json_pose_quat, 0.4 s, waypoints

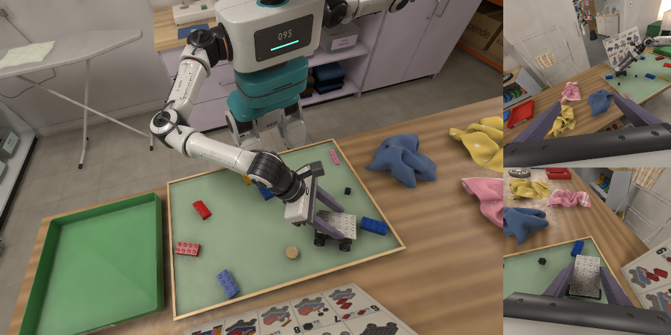R 661 -126 87, 44 55 -71, 79 -62 1, 63. L 335 368 409, 76 -34 -55, -48 -87 -13, 128. Base. Camera 815 -379 674, -57 17 -80, 41 91 -9
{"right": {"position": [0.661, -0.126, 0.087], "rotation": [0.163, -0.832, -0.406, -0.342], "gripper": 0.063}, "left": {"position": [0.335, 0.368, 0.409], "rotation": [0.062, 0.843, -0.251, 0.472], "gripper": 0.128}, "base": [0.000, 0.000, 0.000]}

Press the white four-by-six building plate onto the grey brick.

{"right": {"position": [0.661, -0.126, 0.081], "rotation": [0.164, -0.832, -0.406, -0.342], "gripper": 0.053}}
